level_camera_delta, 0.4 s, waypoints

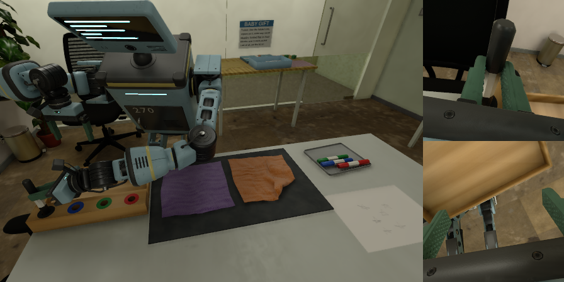R -489 391 634, -1 100 0, -100 -1 8, 110. L -522 465 439, -97 24 -11, -11 3 99, 20. Base. Camera 1351, -1 55 83, 100 2 0

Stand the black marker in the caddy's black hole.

R500500500 L501527499500500500496 B500500500
